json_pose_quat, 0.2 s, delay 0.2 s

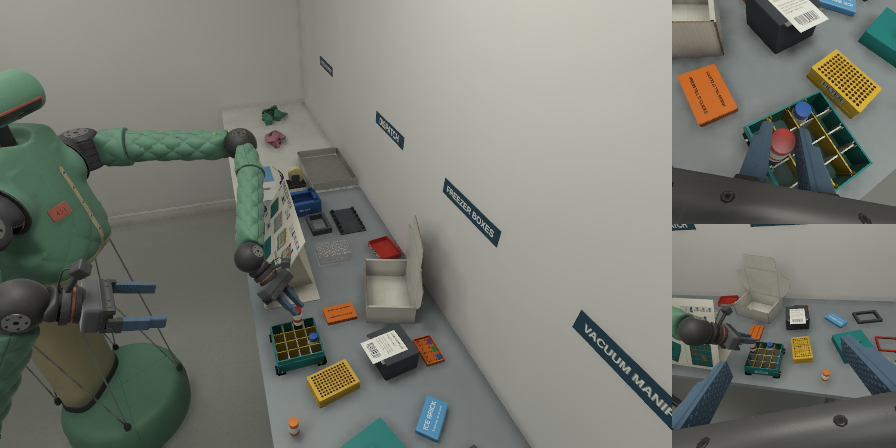R 666 -470 456, 77 47 -43, 57 -81 13, 110. L 880 -164 127, 66 -24 -71, -34 -94 0, 23. Base. Camera 1062 -986 1042, -6 81 -59, 100 7 0
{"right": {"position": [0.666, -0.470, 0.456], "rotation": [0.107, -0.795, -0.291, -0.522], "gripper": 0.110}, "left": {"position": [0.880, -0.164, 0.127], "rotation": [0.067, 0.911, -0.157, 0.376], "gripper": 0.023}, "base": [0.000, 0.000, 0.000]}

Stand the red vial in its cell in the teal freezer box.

{"right": {"rotation": [0.106, -0.794, -0.291, -0.523]}, "left": {"position": [0.880, -0.164, 0.100], "rotation": [0.069, 0.911, -0.155, 0.377], "gripper": 0.013}}
